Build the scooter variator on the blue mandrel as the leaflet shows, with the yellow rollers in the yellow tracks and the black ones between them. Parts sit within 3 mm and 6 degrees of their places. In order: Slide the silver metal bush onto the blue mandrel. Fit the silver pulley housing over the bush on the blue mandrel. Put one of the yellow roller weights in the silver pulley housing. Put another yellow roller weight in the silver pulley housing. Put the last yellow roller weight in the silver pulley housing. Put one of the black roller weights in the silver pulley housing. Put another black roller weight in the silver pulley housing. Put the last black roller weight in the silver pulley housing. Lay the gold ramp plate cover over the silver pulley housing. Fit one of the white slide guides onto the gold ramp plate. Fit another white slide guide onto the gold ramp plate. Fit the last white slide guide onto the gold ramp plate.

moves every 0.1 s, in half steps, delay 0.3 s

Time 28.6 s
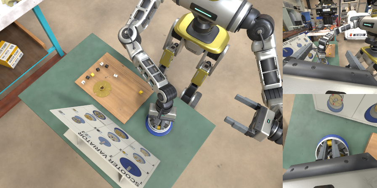C567 R523742312493593463401500517014e491688394 L579675314417507556555530578110e645711339

hold
R498500499
hold
hold
hold
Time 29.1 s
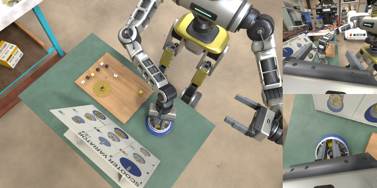C567 R523742312493593463401500517017e491688394 L579675314417507556555530578110e645711339

R499476504
R496452512498502499500
R474446530496506499500
R447458551494510501500
R426482563493512503500
R417502569493514503513
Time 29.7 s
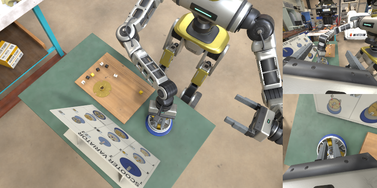C567 R522735314493592462402500518017e489686395 L579675314417507556555530578110e645711339

R413512571493516503500
R413512571492516501500
R413510571492516501500
R413510571493516503500
R413512571492516504500
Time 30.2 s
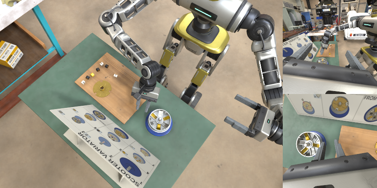C567 R502733332486589457405500531030e470686412 L579675314417507556555530578110e645712339

R413512571492516504500
R415510570493516503500e472488595
R415510570493516503500e480484596
R413512571494514505500e487486596
R413512571494516505500e493484593
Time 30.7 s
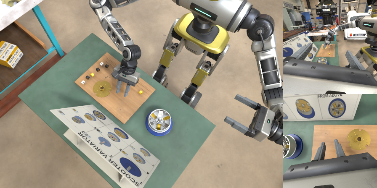C567 R478735352477585453411500545030e457687438 L579675314417507556555530578110e645712339

R413510571492516504500
R415510570492516504500
R425508562494514505500
R438506550497510505500
R459506535498508503500
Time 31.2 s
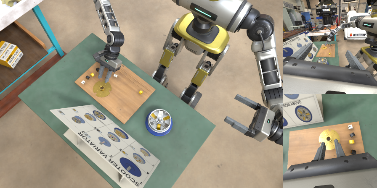C567 R455738372466580451418501557030e455683465 L579675314417507556555530578110e645712339

R472504522
R484502513499502502500
R491500506499502502500
hold
hold
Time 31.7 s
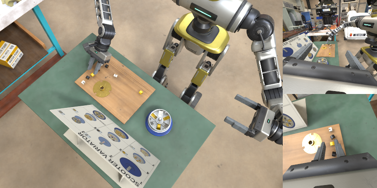C567 R442740382460578451423500563030e457679478 L579675314417507556555530578110e645712339

R500500500
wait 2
R498514496
R495528494
R494536491
R494536491
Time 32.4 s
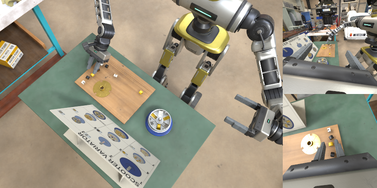C567 R441740383460577451423500564030e457679479 L579675314417507556555530578110e645712339

R497530493
R498520496
hold
R498502499
R499500502500502500484
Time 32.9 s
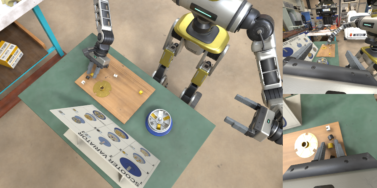C567 R440749381460578451423500564030e457682475 L579675314417507556555530578110e645712339

hold
R500500500500500500500
hold
hold
hold
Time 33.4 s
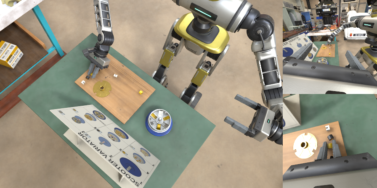C567 R440749380459578452423500564017e457683475 L579675314417507556555530578110e645712339

R501476498
R510452492
R537454472e493494478
R567470449e490508449
R582484438
R586494436
R587500434
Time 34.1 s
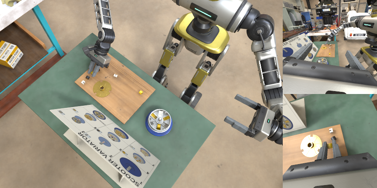C567 R445741376459577451423500564017e455682470 L579675314417507556555530578110e645712339

R587500434
R587500434e518526401
R588502437
R584506439
R576514443
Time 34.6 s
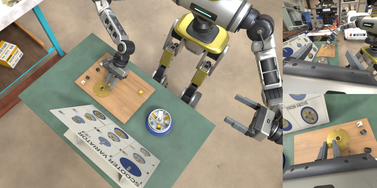C567 R466740360459577452423500564017e456690450 L579675314417507556555530578110e645712339

R550528464
R522542486
R504538498
R500524500
R500510500
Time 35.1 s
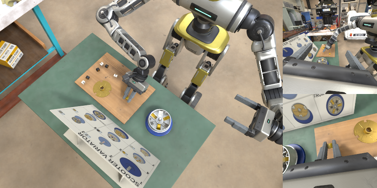C567 R487743345459577452424500565017e465697428 L579675313417507556555530578110e645712339

R500504500500500500510
hold
hold
hold
hold
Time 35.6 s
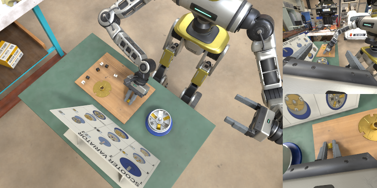C567 R487749344459577451423500564019e466700428 L579675314417507556555530578110e645712339

hold
R502478504500496500500
R504458505500492500500
R504462505496480502500
R502480504495470504500e475474532
R499490502493464503500
R499496502493462503500
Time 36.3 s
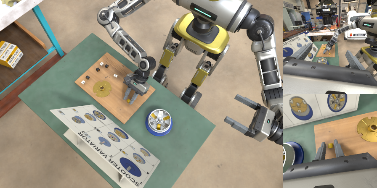C567 R488745345461577450422500562027e465698429 L579675314417507556555530578110e645712339

R500498503493462503500
R499496502493464503500
R499496502494464501500
R499498502493462500500
R499498502493462500500
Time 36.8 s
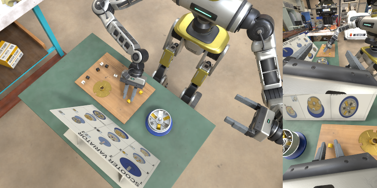C567 R488742346477573436406500534027e459693439 L579675314417507556555530578110e645712339

R499498502493464500500
R499496502493464500500
R499498502493462500500e489460512
R500498503494462498500
R499496502494464498500
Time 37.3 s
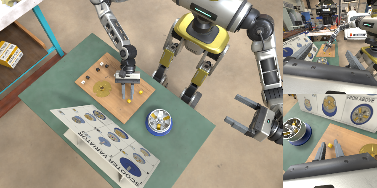C567 R488741346501569427400500499027e456688449 L579675314417507556555530578110e645712339

R499496502494470498500
R497498500494476498500
R498500499496478499500e500502500
R498498499496474499500
R500498503495466497500e507558517
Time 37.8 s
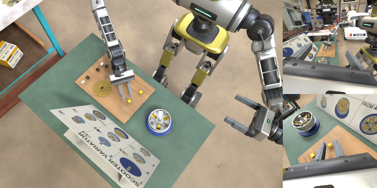C567 R487740347526564428406500467027e453676449 L579675314417507556555530578110e645712339

R500496503493462495500
R500498503493462495500
R502496501493466495500
R502496501495472497500
R502498501497478498500
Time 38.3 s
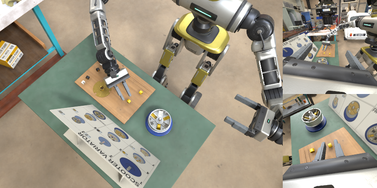C567 R487740347549560436420501440027e455686450 L579675314417507556555530578110e645712339

R500498500498486499500
R500500500498492499500
R500500500500496500500
R500502500500498500500
hold
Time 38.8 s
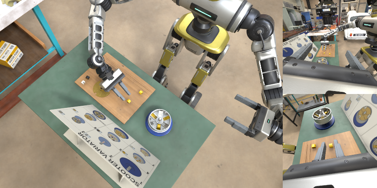C567 R487739347563556446434500425027e456689447 L579675314417507556555530578110e645712339

hold
hold
hold
R504510498
R510522497500498500500
R511532495
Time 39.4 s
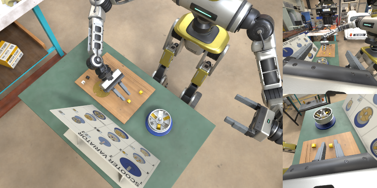C567 R487739347564556447436500423027e457690446 L579675314417507556555530578110e645712339

R509532494
R508524496
R505516496
hold
hold
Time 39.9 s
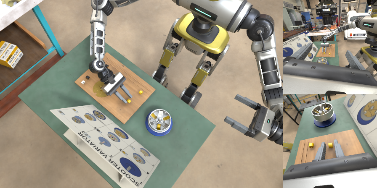C567 R489746346564556447437500423027e458693444 L579675314417507556555530578110e645712339

R500500500500500500486
hold
hold
R500500500500500500497
hold
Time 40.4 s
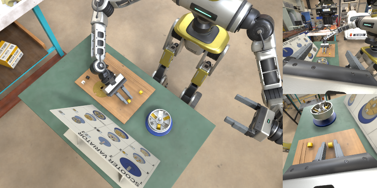C567 R490747346564556447437500423013e459694443 L579675314417507556555530578110e645712339

hold
R500500500500500500496
R500500500500500500509
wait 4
R500478500
R501454498502500501500
R511432491505500506500
R528426481509500511500
R547440467515500518500
R563462459520500524500
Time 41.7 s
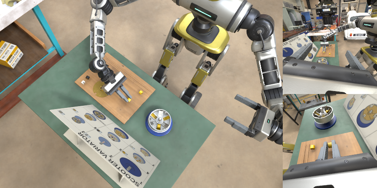C567 R490741346564557448436500423014e458692444 L579675314417507556555530578110e645712339

R568480455520500527500
R569490453522500528500
R567496454522500528500e546442400
R564500457520502527500
R554506465517502521500
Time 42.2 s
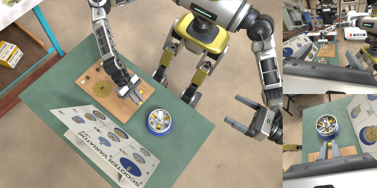C567 R505729335550576459437500423014e458677430 L579675314417507556555530578110e645712339

R541512473513500516500
R524516483508500510500
R511518491
R504516498
R500510500500500500500
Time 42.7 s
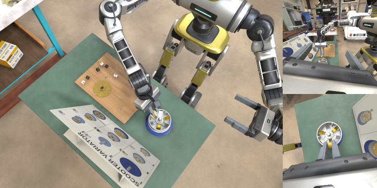C567 R519730325533590472436500423014e472667406 L579675314417507556555530578110e645712339

R500504500
hold
hold
hold
hold
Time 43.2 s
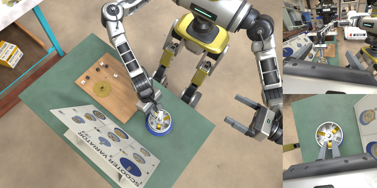C567 R520733325532591473436500423014e474668404 L579675314417507556555530578110e645712339

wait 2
R500514500
R500528500
R502532501
R502526501
R500518500
R500514500
R500508500
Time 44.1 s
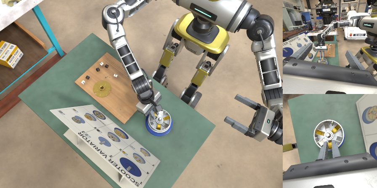C567 R520739325532591473436500423014e474670404 L579675314417507556555530578110e645712339

hold
hold
R500500500500500500510
R500500500500500500503
R499500502
hold
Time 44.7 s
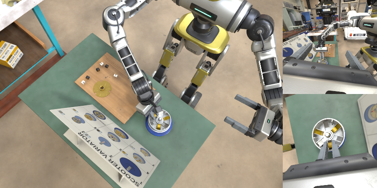C567 R520741325532591473436500423014e474672403 L579675314417507556555530578110e645712339

R500500500
hold
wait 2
R498474503
R493452507500502500500
R487452518500516497500
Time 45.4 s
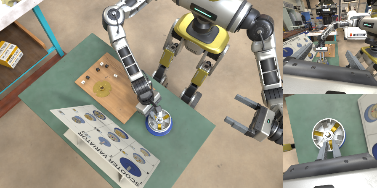C567 R520741325532591473436500423017e474672403 L579675314417507556555530578110e645712339

R484468526498530496500
R485486529496536495500
R488498528496536495500
R488506528497538498500
R489506526497538498500
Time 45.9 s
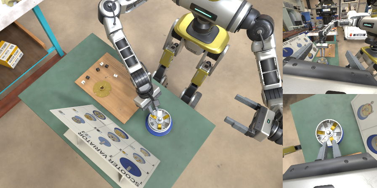C567 R517732329529590467425500434017e468664410 L579675314417507556555530578110e645712339

R489508526495538497500
R488508528495538497500
R488508528495538497500
R488508528496538499500
R486510527496540499500e492508511
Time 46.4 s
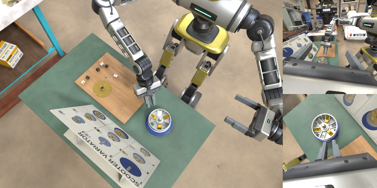C567 R514733336519587455408500461017e465660416 L579675314417507556555530578110e645712339

R487510525496540499510e495514507
R489510526496538499500e497520505
R489508526494538501500e495518504
R488506528494538501500
R488508528494538501500
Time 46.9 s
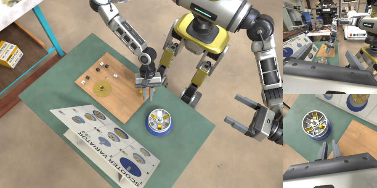C567 R511735344500584446400500499027e462663420 L579675314417507556555530578110e645712339

R489510526494538501500
R489508526494538501500
R489508526496538502500
R489510526495538504500e512514479
R490508522495534504500e515514479
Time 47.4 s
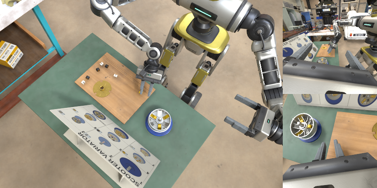C567 R508737351482581445405500531027e462668420 L579675314417507556555530578110e645711339

R492506519498528503500
R492504514499518502500
R496504509499512502500
hold
R499500502500504500500
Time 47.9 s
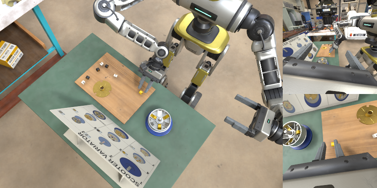C567 R505739357463578450420500560027e465673416 L579675314417507556555530578110e645711339

R499500502
hold
hold
hold
hold
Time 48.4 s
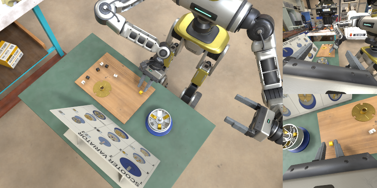C567 R504739359459578452424500565027e465674415 L579675314417507556555530578110e645711339

R498510496
R495522494
R493530493
R494532491
R495526494
R498516496
R498508499
